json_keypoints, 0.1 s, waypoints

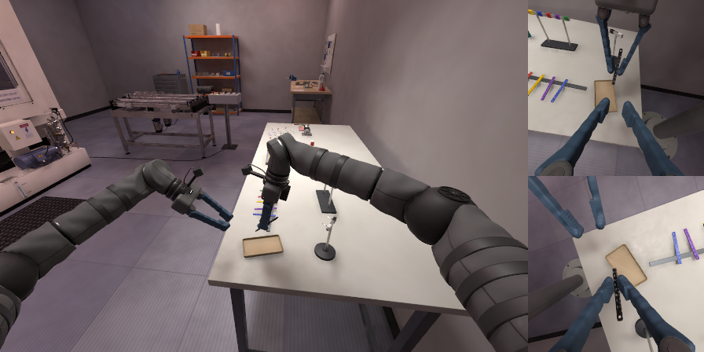R 601 60 137, -3 20 -98, 99 -16 -6, 8. L 591 180 145, 0 -79 -62, -100 0 0, 26. Camera 110 9 601, 86 9 -51, 10 -99 0
{"right": {"points": [605.0, 36.1, 255.0, 587.9, 62.3, 138.3, 615.1, 58.0, 136.6]}, "left": {"points": [590.5, 274.6, 218.5, 567.7, 180.0, 144.6, 613.4, 180.2, 144.4]}}

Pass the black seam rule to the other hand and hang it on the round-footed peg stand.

{"right": {"points": [617.8, -10.1, 236.7, 594.3, -22.8, 119.3, 613.0, -30.3, 118.1]}, "left": {"points": [555.8, 358.1, 244.1, 532.8, 263.8, 170.0, 578.5, 263.8, 169.8]}}
